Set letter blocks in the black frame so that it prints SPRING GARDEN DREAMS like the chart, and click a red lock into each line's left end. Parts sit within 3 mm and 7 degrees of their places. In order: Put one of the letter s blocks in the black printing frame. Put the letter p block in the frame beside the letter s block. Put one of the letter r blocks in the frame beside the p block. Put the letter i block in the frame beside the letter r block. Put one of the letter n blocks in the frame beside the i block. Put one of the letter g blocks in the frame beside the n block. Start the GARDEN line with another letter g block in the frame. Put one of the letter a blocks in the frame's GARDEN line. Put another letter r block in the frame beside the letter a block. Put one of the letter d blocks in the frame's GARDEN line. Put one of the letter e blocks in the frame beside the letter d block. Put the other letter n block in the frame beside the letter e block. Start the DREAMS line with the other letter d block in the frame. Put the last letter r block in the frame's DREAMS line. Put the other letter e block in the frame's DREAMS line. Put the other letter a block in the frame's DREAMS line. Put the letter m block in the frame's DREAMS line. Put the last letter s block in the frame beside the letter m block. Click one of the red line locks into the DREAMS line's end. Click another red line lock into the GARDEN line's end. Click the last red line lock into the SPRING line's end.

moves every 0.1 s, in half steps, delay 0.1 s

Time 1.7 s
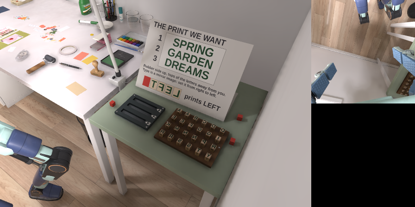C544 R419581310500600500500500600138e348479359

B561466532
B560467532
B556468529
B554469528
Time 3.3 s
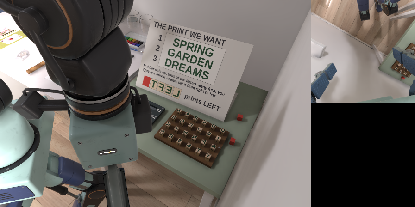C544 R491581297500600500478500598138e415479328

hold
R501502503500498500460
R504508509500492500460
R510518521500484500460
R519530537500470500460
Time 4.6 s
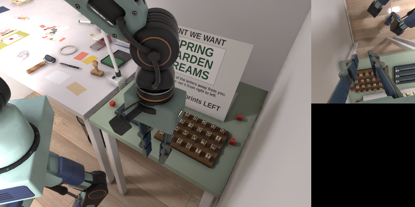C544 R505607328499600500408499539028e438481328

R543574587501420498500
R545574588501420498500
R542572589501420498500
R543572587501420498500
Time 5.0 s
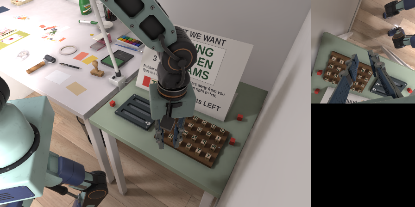C544 R514623347499600499402499481028e457488332

R540570584501422498500
R535560572503430499500
R529546553503442499500
R519532532501458498500
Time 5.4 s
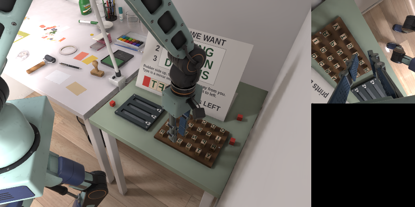C544 R521637365499600499428499431028e474500338

R510520519501474498500
hold
R502502501501498498500
hold
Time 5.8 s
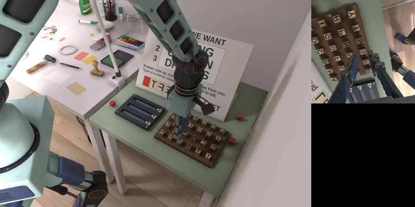C544 R524642370499600500445499416028e479504339

hold
R495512502500500500500
R489526503500498500500
R492534503
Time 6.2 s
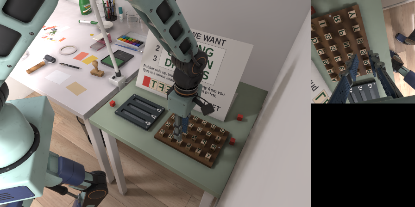C544 R524643370500600500445500416028e479505339

R498536499
R500534500
R500528500
R500518500
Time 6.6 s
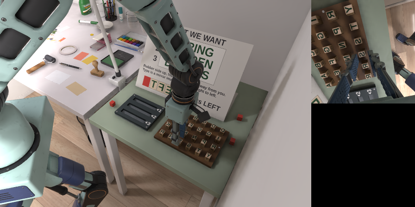C544 R523651370500600500446500416028e483509341

R502508501
R500502500
hold
R498500499500500500472
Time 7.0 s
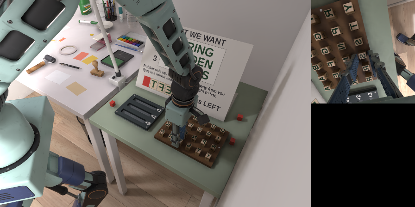C544 R523653371500600500446500416028e484510342

R500500500
hold
hold
hold
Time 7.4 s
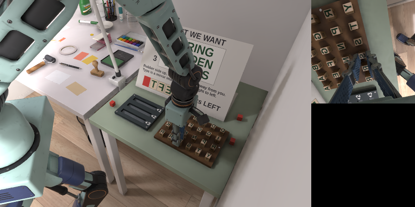C544 R523653371500600500446500416017e484510342

hold
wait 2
R500486500
R500470500
R496458507
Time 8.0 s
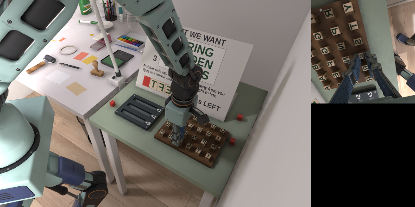C544 R523652371500600500446500416017e483510342

R491458518
R481470537
R471486561
R458496586
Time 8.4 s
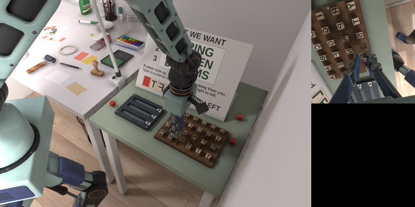C544 R521644375500600500446500416017e479505342

R447500603
R441500614
R443500615
R453502595
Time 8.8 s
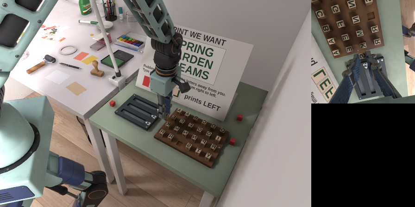C544 R509644396500600499446499416017e475505355

R462506575e482510549
R476510546e489508535
R486510527e497508519
R495506511
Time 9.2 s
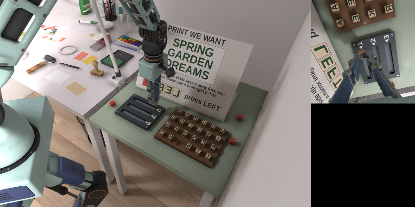C544 R501645412500600499446499416017e471507366

hold
hold
hold
R499510497
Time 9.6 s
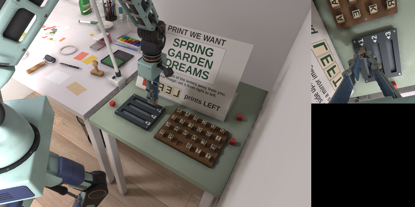C544 R500646413500600500446500416017e471508367

R497520496
R497524496
R501522498
R503518499501500498500
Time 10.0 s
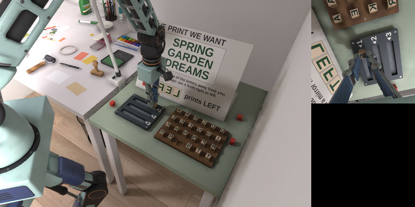C544 R500650413500600500446499416017e472509368

R502516501
R500514500
hold
R501504498
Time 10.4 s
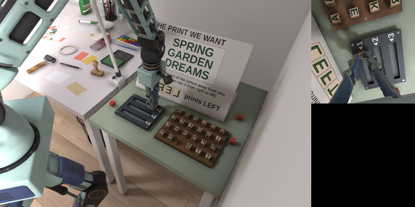C544 R500653413500600500446500416017e473512369

hold
R500500500
hold
R500500500500500500511
hold
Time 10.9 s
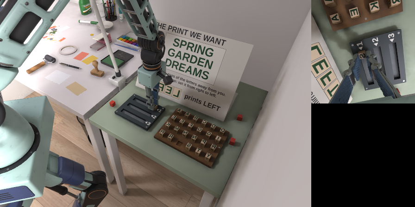C544 R500653413500600500446500416017e473512369

hold
hold
hold
hold
R500486500
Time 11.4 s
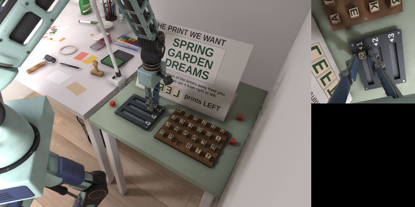C544 R500653413500600500446500416028e474512369

R500474500
R505468494
R514472487
R528482472
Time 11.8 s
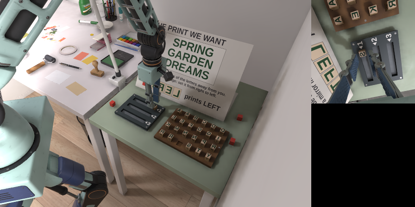C544 R501648412501600500446501416028e472509367

R543494455499500502500
R566500433
R581502418
R588502408
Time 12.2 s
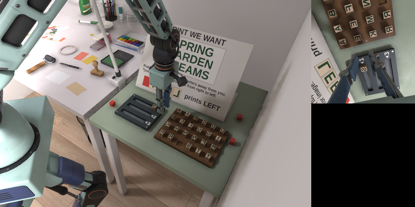C544 R513646401500600500446500416028e476508359

R590500409
R590500409
R587500410
R572502427
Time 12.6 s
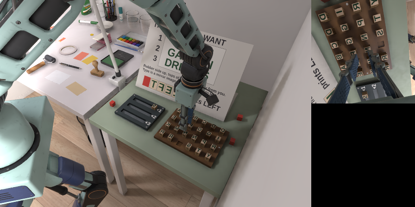C544 R532647381500600500446500416028e484512346

R557502442
R537504463
R521504481
R508502493
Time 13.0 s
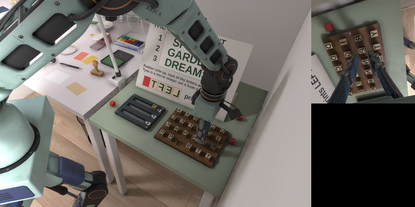C544 R543647370500600501446500416028e489516337

hold
hold
hold
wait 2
R500514500
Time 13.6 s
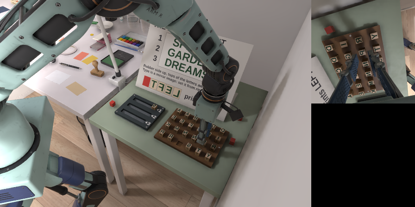C544 R544647369500600500446500416028e490516337

R502528501
R502530501
R502520501
R500510500
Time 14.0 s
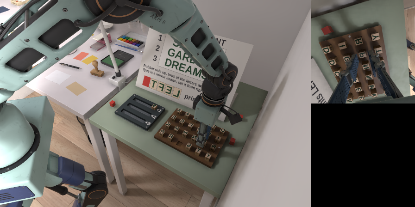C544 R544652370500600500446500416028e491519338

R499506502
hold
R500500500
R501500498500500500472
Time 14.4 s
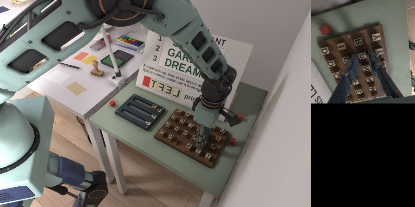C544 R544653370500600500446500416028e492520338

hold
R500500500
hold
hold
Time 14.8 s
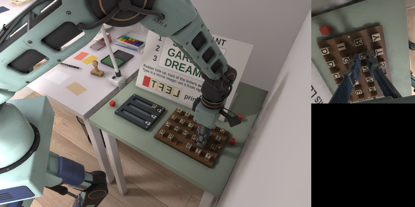C544 R544654370500600500446500416017e492520338

hold
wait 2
R500484500
R499468502
R495458504e480472503
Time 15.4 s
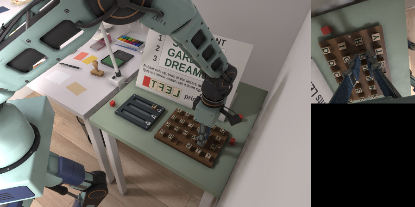C544 R544651370500600500446500416017e491519338

R488458510
R474470525
R459486540
R444496557
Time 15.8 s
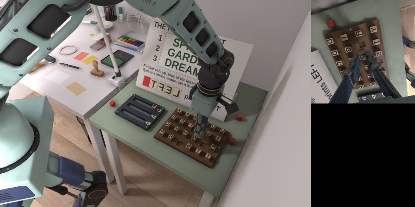C544 R540644373500600500446500416017e487513339

R429498572
R422500577
R421500579
R419500579
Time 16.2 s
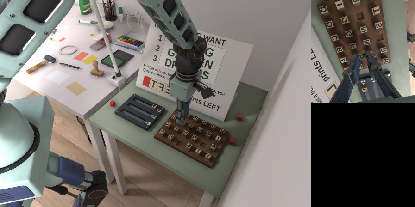C544 R524644388500600500446500416017e481509348

R419500579
R419500579
R426500574
R438502563
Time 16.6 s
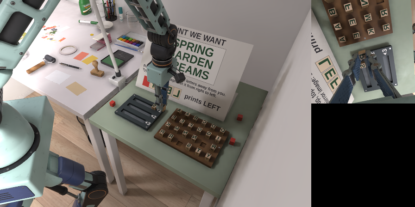C544 R506643405500600500446500416017e474506359

R450506549
R466510532
R483510516
R495506506
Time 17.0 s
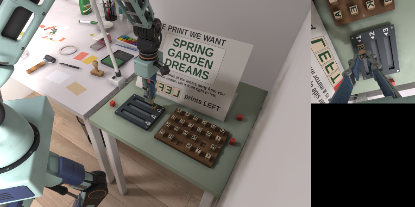C544 R497645415500600499446500416017e470506366

hold
hold
hold
R500510500
R501522498
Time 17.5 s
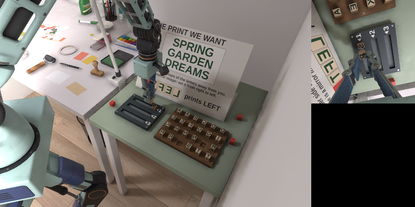C544 R496645415500600500446500416017e470507367

R503526499
R503524499
R501520498501500498500
R501518498
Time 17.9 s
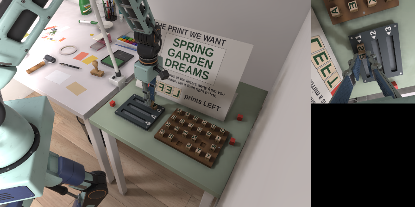C544 R497650415499600500446499416017e472510369

R500512500
R500508500
R500504500
hold
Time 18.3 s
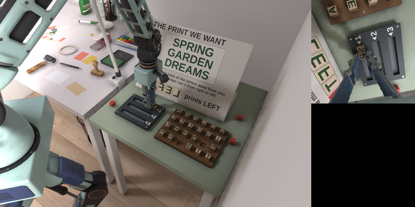C544 R497653415500600500446500416017e473511370

hold
R500500500500500500511
hold
hold
